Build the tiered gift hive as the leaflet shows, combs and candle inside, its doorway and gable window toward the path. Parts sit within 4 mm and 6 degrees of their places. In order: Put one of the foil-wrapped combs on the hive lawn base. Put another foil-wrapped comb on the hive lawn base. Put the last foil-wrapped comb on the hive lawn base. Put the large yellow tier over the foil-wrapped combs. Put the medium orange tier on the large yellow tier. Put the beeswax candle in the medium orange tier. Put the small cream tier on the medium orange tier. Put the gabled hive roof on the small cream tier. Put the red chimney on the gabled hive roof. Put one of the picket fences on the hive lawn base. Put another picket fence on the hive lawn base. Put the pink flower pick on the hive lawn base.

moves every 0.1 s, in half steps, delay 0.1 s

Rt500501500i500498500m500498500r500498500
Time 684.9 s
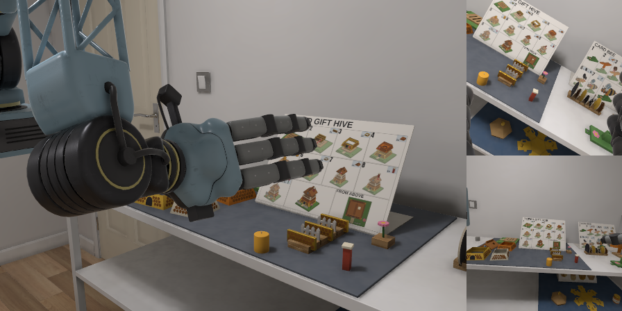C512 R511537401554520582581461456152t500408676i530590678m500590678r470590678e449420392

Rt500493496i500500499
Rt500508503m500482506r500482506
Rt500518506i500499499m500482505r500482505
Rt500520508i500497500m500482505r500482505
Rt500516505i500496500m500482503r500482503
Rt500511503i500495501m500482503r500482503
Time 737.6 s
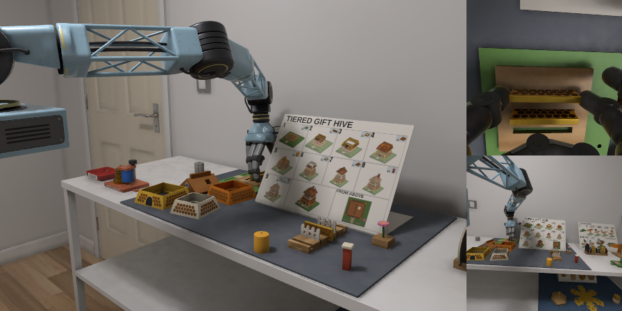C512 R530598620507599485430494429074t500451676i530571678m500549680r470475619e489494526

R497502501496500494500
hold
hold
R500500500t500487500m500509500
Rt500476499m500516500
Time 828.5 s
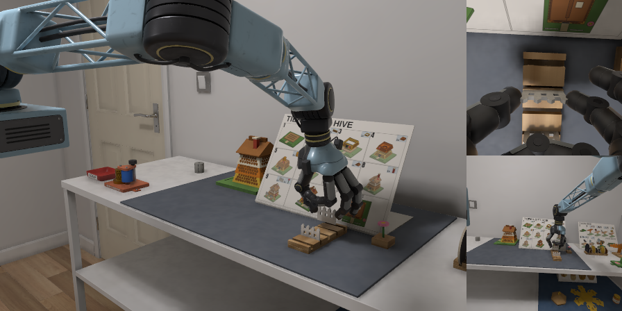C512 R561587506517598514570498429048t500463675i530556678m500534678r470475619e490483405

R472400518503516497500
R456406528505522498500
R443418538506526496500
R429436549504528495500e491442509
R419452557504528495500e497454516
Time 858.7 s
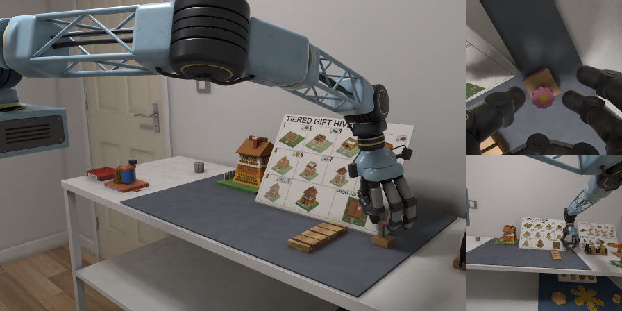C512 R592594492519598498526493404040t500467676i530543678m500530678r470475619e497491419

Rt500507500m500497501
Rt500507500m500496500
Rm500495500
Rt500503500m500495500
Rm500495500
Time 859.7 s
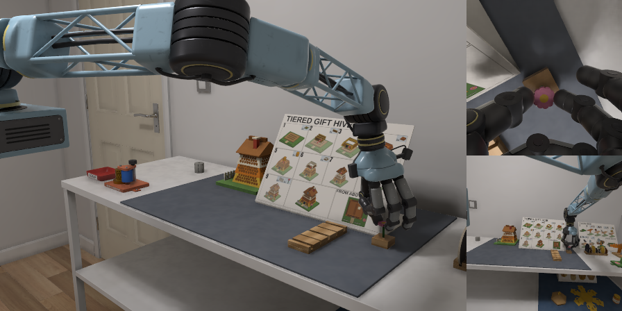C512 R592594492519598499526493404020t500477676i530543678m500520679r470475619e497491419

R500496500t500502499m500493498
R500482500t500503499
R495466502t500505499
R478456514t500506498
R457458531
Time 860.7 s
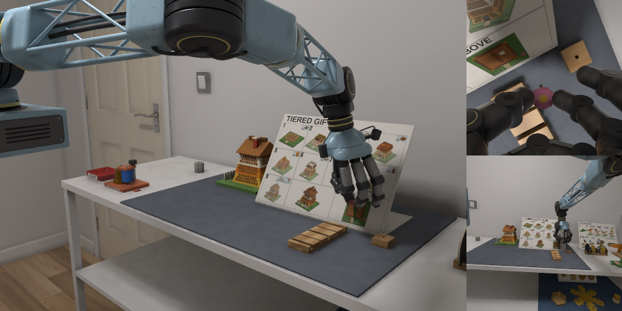C512 R575584504521598499527493404018t500477676i530543678m500519678r470475619e495481416

R410500575e507488523
R412500576501500498500e509490528
R414500577e511490534
R416500578503500499500e514496542
R417502581e515496549
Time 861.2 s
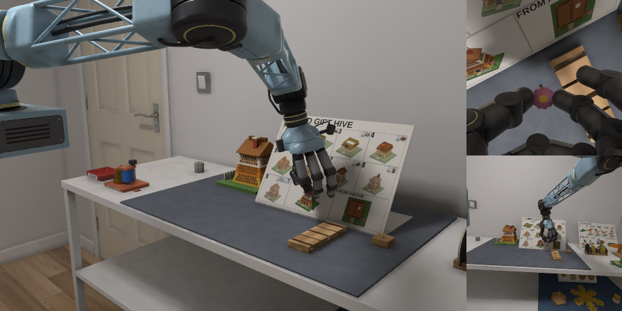C512 R550584526523597500526493404018t500477676i530543678m500519678r470475619e498478425

R420500582e516498556
R423500586500500500500e517500563
R424500588501500498500e517504567
R426500589e517506574
R430500591503500499500e514504579
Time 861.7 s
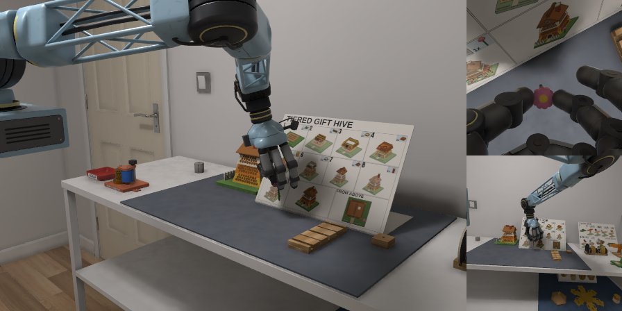C512 R531584548524597500526494404018t500477676i530543678m500519678r470475619e502478441

R432500594e513506583
R438500597503498499500e510510593
R441500599501498498500e508510594
R446500603e504510597
R450498605502500496500e500512601
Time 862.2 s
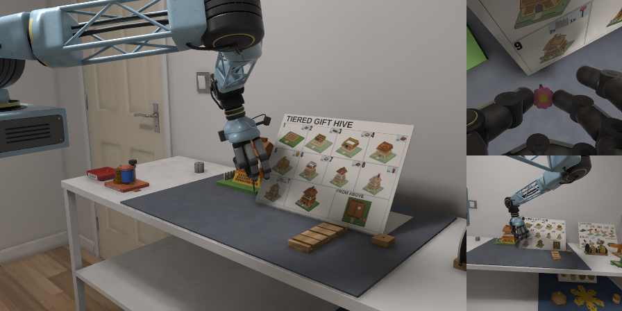C512 R514584572525597501527494404018t500477676i530543678m500519678r470475619e504480465

R453498606e495512601
R456500605e491512601
R458500606503500499500e486512602
R460500607e483516600
R459504604e478518600
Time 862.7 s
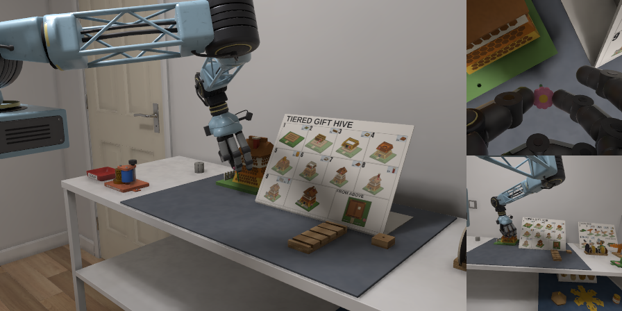C512 R503584599527596502526495404018t500477676i530543678m500519678r470475619e502483492

R463512595502500496500e475522597
R473522569
R485528537
R496518514
R499506502
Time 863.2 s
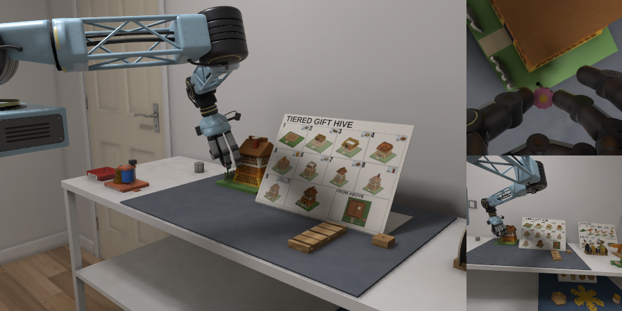C512 R496588617528596502526495404018t500477676i530543678m500519678r470475619e497488507

R498500499
hold
hold
R500504500498500499500
R497506501496500498500
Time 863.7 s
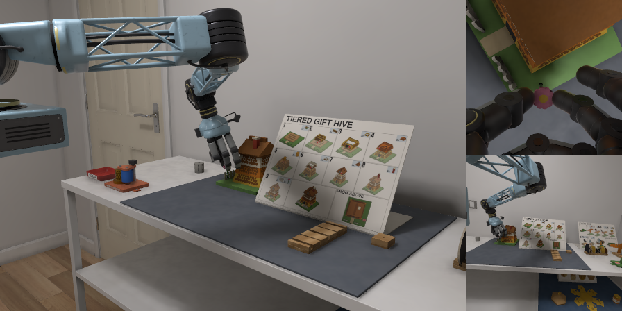C512 R496589618529596503526495404018t500477676i530543678m500519678r470475619e497488507

R497510501496498498500
R497510501
R498510499
R500508500
R500506500
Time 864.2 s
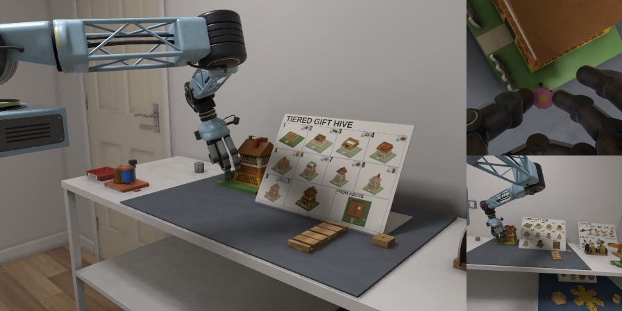C512 R496591618529596501527493404018t500477676i530543678m500519678r470475619e497489509

R502504501499500502500
R502504501498502504500
R504504502497502505500
R506504501497500507500
R509502500495500511500
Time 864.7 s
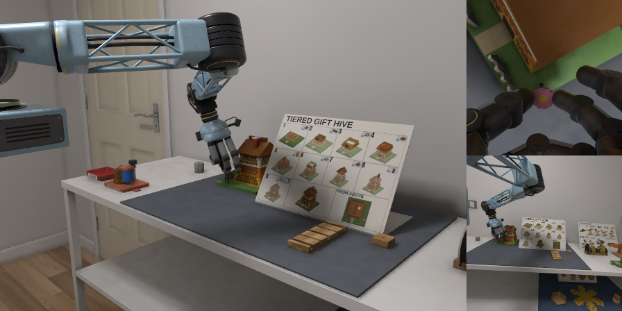C512 R496593618526597500526492404018t500477676i530543678m500519678r470475619e497491510

R509502500494500513500
R509500500491500514500
hold
R503500499497500503500
hold
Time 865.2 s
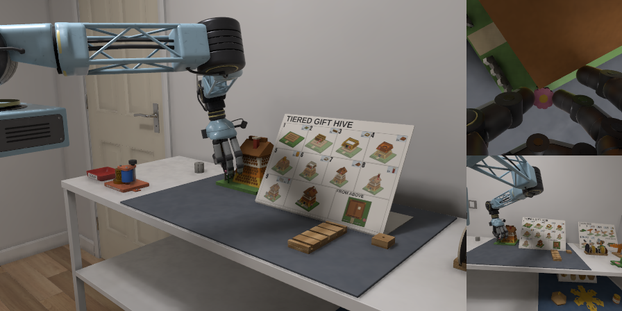C512 R498593618518598495527490404018t500477675i530543678m500519678r470475619e496492511

hold
R500502500
hold
R498504499
R498504499
R500504500
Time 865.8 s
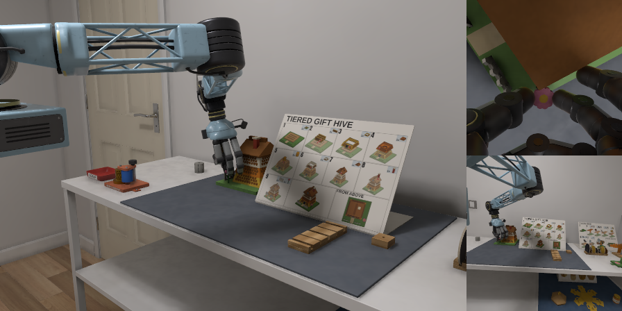C512 R498593618518598495527490404018t500478675i530543678m500519678r470475619e496493511

R500502500
hold
hold
hold
Rt500494500m500503500
Rt500495499m500503499
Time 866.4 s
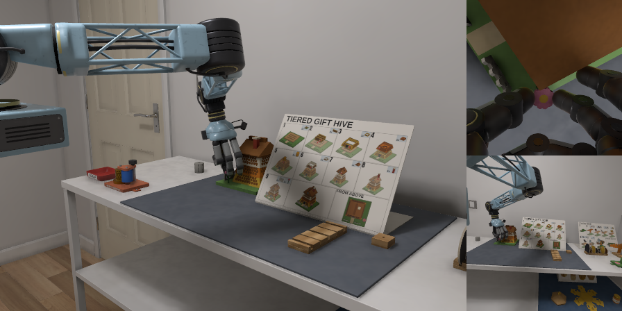C512 R498594618518598495527490404018t500478675i530543678m500519679r470475619e496493511

Rm500503499
Rt500495500m500504500
Rt500497501m500505501
Rt500498501
Rt500500501m500503500
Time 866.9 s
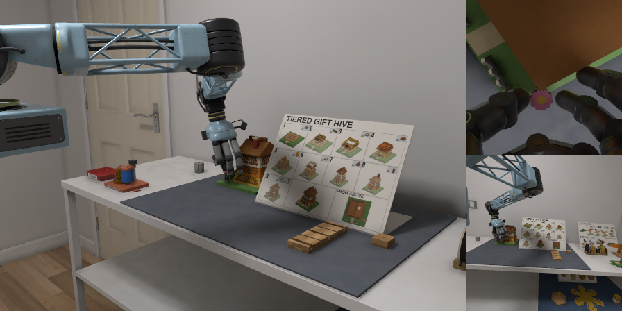C512 R498594618518598494527490404029t500471675i530543678m500524678r470475619e496493511

hold
hold
R500482500
R500462500
R498436499503500493500e503464488
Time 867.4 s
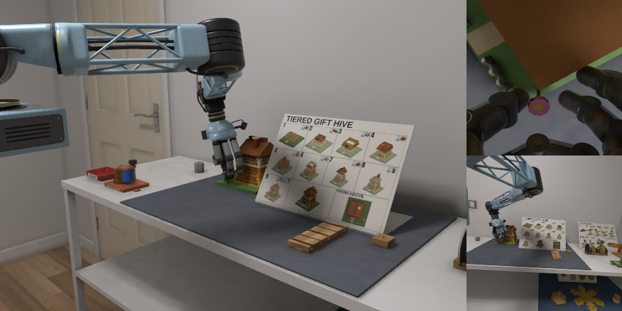C512 R498592618518598495527490404032t500471676i530543678m500526678r470475619e496491511

R495420496507500485500e505450480
R488408492512498479500
R480404486516498474500
R463412476517498473500
R450426466515498472500e497430468
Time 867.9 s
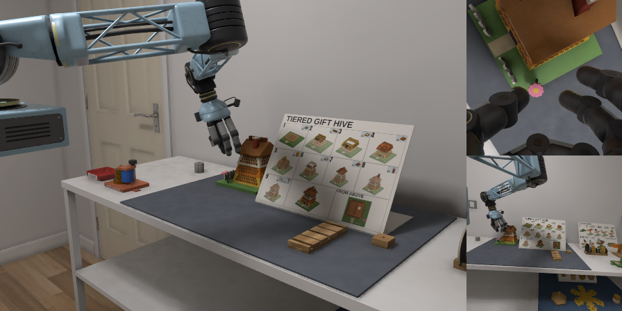C512 R495570616534594504527495404032t500471676i530543678m500527678r470475619e497473503

R437458460514498474500e496450476
R436488457513500477500e497472488
R454514470509500484500
R478526486503500493500
R495524497
